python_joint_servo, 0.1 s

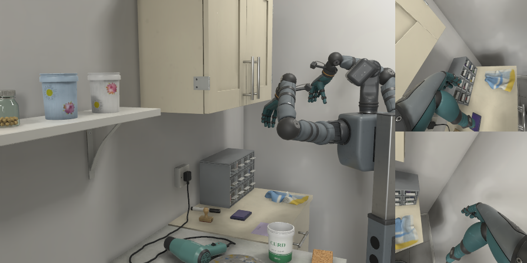R joints 143 15 -89 86 -75 96 -108, 382 17 472, 0 0 -100, 100 0 0, 96, tips 15 -12 123, 21 106 124, 4 106 125, -13 107 122, -28 104 102. L joints 77 117 -20 130 120 -93 24, 228 319 383, 1 3 -100, -100 3 0, 91, tips 15 6 124, 21 -99 125, 4 -101 125, -13 -101 122, -28 -100 104. Torso joints 732. Camera -1285 1165 621, 94 -30 -15, -31 -95 -1
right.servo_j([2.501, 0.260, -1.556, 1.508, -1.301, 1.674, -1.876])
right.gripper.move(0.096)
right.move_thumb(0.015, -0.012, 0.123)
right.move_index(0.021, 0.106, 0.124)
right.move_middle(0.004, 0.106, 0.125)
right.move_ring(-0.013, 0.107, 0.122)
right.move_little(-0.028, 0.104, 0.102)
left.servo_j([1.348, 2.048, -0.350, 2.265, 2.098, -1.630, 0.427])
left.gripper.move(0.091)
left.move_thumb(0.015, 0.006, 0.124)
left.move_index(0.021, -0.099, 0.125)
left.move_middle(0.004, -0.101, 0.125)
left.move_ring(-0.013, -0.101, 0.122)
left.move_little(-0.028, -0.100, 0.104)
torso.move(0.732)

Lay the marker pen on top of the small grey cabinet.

left.servo_j([1.541, 2.132, -0.665, 2.320, 2.002, -1.532, 0.199])
left.gripper.move(0.072)
left.move_thumb(0.015, -0.006, 0.124)
left.move_index(0.021, -0.087, 0.125)
left.move_middle(0.004, -0.089, 0.125)
left.move_ring(-0.013, -0.089, 0.122)
left.move_little(-0.028, -0.095, 0.106)
